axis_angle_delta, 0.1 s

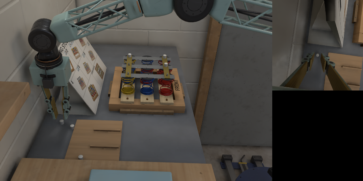R 1088 -246 908, -3 -9 -100, -95 30 0, 30. Base. Camera 1049 647 1575, -24 -80 -55, -96 28 2

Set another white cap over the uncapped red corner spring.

position: 0.0 -0.1 -1.9
base: 0.0 0.0 0.0
